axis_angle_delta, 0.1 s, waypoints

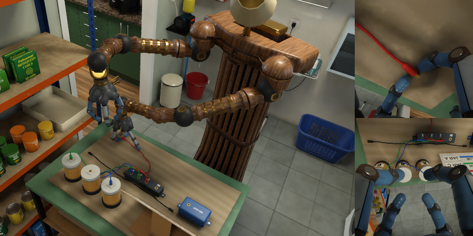R 769 -185 440, -3 13 -99, 52 85 10, 56, tips 0 -38 179, 38 0 178, 0 38 179, -38 0 179. L 545 -378 15, -1 0 -100, 100 8 -1, 29, tips 0 24 163, 146 0 158, 0 -24 163, -144 0 159. Base. Camera 1339 731 1364, -58 -50 -65, -71 69 11

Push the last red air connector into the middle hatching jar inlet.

right position: 0.0 -0.1 0.0; rotation: -0.98 0.19 -0.01 0.1; gripper: 5.6; thumb: 0.0 0.0 0.0; index: 0.1 0.0 0.0; middle: 0.0 0.0 0.0; ring: 0.1 0.0 0.0
left position: 0.0 0.0 -0.4; rotation: -0.87 -0.36 -0.32 1.0; gripper: 2.7; thumb: 0.0 -0.1 0.0; index: 0.0 0.0 0.0; middle: 0.0 0.2 0.0; ring: -0.3 0.0 -0.3
base: 0.0 0.1 0.0
